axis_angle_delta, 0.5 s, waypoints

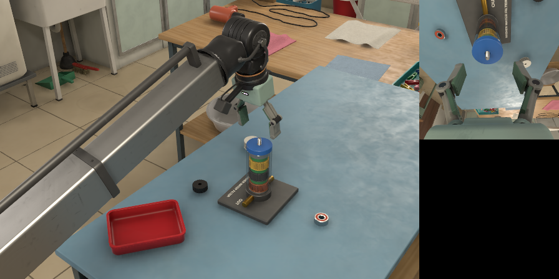R 1018 -106 203, 20 -1 -98, 7 100 0, 76. Base. Camera 219 -646 788, 64 55 -54, 63 -77 -4

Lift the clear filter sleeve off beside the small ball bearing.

position: 0.1 -0.3 -6.7; rotation: 0.08 -0.14 -0.99 2.4
base: 0.0 0.0 0.0
